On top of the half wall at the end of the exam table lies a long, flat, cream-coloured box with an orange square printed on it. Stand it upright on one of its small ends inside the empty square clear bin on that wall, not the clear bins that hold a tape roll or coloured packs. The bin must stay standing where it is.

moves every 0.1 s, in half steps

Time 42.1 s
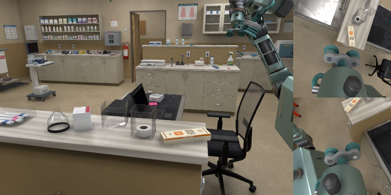C517 R597507504476575439408504540040e658503581 L559502386454587515513490599040e633494408

hold
L496514501499502496500
L488538499497506489500e493504488
L481566501494512484500e494506476
L476590504491518479500e495510467
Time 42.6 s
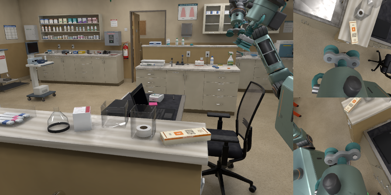C517 R598507504476575438409504540040e657503582 L556512387463592515519492598040e632495406

L476602510490524475500e495510467
L479604517488528476500e496508470
L483600524485530479500e495510474
L487598532484534483500e490512476
L492596537483538487500
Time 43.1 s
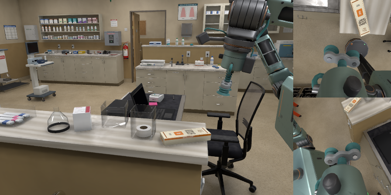C517 R597507504476575438409504540040e657503581 L551541393486599508545499589040e630498398

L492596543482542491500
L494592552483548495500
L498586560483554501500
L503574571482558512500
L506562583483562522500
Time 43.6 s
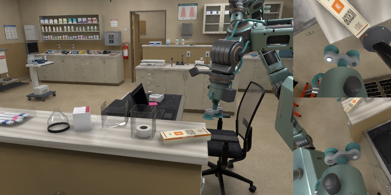C517 R597507504477575439409504540040e658503581 L550563407487599497579512561040e628501391

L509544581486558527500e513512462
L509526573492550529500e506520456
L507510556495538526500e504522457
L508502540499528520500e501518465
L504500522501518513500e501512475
